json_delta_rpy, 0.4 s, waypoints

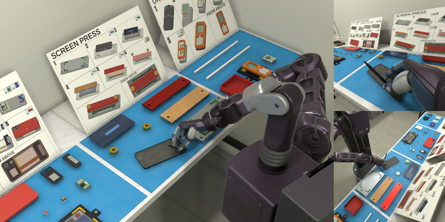R 434 -36 40, -17 68 -71, 95 30 6, 2, tips 13 32 104, 21 47 105, 4 46 104, -8 34 49, -17 32 45. Base. Camera -378 609 1105, 60 -45 -66, -59 -81 0

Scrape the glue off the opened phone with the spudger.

{"arm": {"position": {"x": -8.9, "y": -5.5, "z": 0.0}, "rotation": {"roll": 0.0, "pitch": 0.2, "yaw": 26.6}, "grip": 0.00, "thumb": {"thumb_x": 2.2, "thumb_y": 23.0, "thumb_z": -10.2}, "index": {"index_x": -3.2, "index_y": -11.1, "index_z": -5.0}, "middle": {"middle_x": 0.1, "middle_y": -10.1, "middle_z": -5.3}, "ring": {"ring_x": -0.1, "ring_y": 0.2, "ring_z": -0.4}, "little": {"little_x": 0.5, "little_y": -0.1, "little_z": 0.2}}}
